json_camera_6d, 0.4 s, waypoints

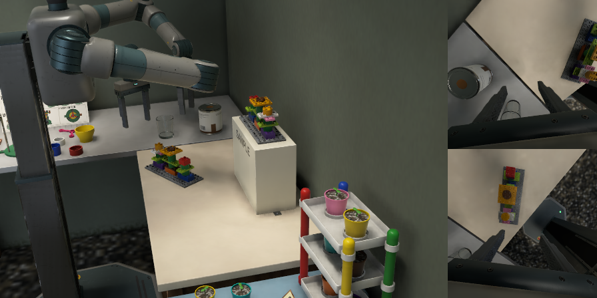R -336 -109 1974, 5 91 41, -73 31 -61, 90. L -158 -176 2208, 5 91 40, -37 39 -84, 80. Base. Camera 911, -5 -91 -41
{"right": {"position": [-0.336, -0.109, 1.974], "rotation": [0.681, 0.267, -0.682, -0.730, 0.314, -0.607], "gripper": 0.090}, "left": {"position": [-0.158, -0.176, 2.208], "rotation": [0.928, 0.110, -0.355, -0.369, 0.391, -0.843], "gripper": 0.080}, "base": [0.000, 0.000, 0.000]}

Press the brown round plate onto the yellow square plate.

{"done": true}
